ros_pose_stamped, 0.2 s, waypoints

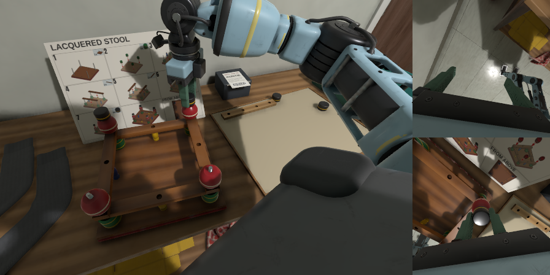R 562 -287 158, 1 0 -100, 50 -87 1, 34. L 303 548 156, 0 0 -100, 0 -100 0, 110. Base. Head -39 47. Camera 191 -50 466, 53 -43 -73, -63 -78 0
right_pose: {position: {x: 0.5617, y: -0.2868, z: 0.1579}, orientation: {x: 0.966, y: 0.258, z: 0.004, w: 0.002}}
right_gripper: {position: 0.0344}
left_pose: {position: {x: 0.3030, y: 0.5476, z: 0.1561}, orientation: {x: 1.000, y: 0.001, z: 0.000, w: 0.000}}
left_gripper: {position: 0.1100}
base: {forward: 0.0000, left: 0.0000, turn_left: 0.000}
head: {pan: -0.679, tilt: 0.819}

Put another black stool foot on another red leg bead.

right_pose: {position: {x: 0.5617, y: -0.2868, z: 0.1559}, orientation: {x: 1.000, y: 0.014, z: 0.002, w: 0.001}}
right_gripper: {position: 0.0004}
left_pose: {position: {x: 0.3032, y: 0.5477, z: 0.1560}, orientation: {x: 1.000, y: 0.001, z: 0.000, w: 0.000}}
base: {forward: -0.0001, left: -0.0001, turn_left: 0.000}
head: {pan: -0.678, tilt: 0.819}
